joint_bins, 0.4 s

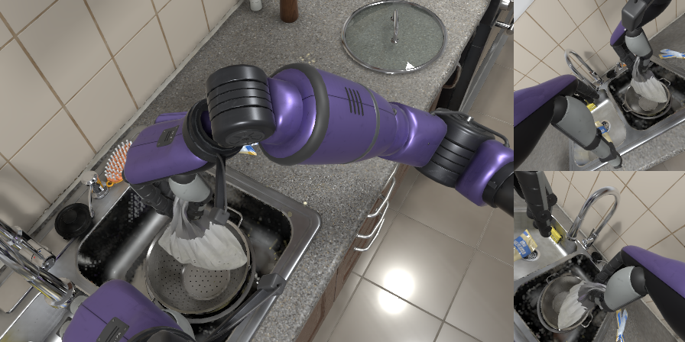R joints 77 27 -42 95 52 -99 28, 867 -217 1116, -1 -2 -100, 95 30 -2, 8, tips 30 63 217, 37 102 222, 6 93 219, -22 88 213, -48 92 191. L joints 104 17 -74 103 65 -102 80, 729 3 1167, 0 0 -100, -100 0 0, 168, tips 26 19 216, 37 -182 218, 7 -183 219, -22 -184 213, -49 -181 180. Torso joints 412. Camera 460 16 1902, 36 -39 -85, -84 -54 -10

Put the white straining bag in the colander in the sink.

122 124 125 125 126 136 123 1 128 128 128 128 128 128 128 128 128 128 128 128 128 128 128 128 128 128 128 128 128 128 255 128 128 128 128 128 128 128 128 128 128 128 128 128 128 128 128
